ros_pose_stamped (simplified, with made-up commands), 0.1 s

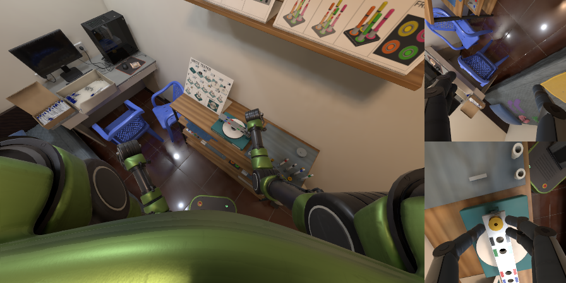R 608 -218 136, -3 2 -100, -74 67 4, 34, tips 0 -26 145, 12 25 146, -12 25 147. L 327 462 215, 42 39 -82, -90 5 -44, 126, tips 0 75 145, 12 -74 147, -12 -74 147. Base. Camera 95 6 981, 44 4 -90, 8 -100 0
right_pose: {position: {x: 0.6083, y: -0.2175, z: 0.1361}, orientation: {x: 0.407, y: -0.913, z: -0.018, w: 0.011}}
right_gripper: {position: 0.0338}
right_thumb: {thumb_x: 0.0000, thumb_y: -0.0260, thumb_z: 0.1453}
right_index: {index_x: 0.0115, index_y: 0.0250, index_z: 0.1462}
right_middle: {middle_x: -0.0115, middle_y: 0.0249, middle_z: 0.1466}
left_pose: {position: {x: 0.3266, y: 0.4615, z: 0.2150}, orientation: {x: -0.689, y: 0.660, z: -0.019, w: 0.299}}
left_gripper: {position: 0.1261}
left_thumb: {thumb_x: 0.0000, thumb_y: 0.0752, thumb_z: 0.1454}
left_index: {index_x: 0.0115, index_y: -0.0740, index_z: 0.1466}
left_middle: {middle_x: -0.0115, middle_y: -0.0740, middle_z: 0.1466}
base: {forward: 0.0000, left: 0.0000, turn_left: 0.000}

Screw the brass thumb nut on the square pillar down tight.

right_pose: {position: {x: 0.6084, y: -0.2175, z: 0.1253}, orientation: {x: 0.454, y: -0.891, z: -0.016, w: 0.008}}
right_gripper: {position: 0.0275}
right_thumb: {thumb_x: 0.0000, thumb_y: -0.0210, thumb_z: 0.1453}
right_index: {index_x: 0.0115, index_y: 0.0210, index_z: 0.1462}
right_middle: {middle_x: -0.0115, middle_y: 0.0199, middle_z: 0.1466}
left_pose: {position: {x: 0.3268, y: 0.4617, z: 0.2149}, orientation: {x: -0.689, y: 0.661, z: -0.019, w: 0.299}}
left_index: {index_x: 0.0115, index_y: -0.0741, index_z: 0.1465}
left_middle: {middle_x: -0.0115, middle_y: -0.0741, middle_z: 0.1465}
base: {forward: 0.0001, left: 0.0000, turn_left: 0.000}
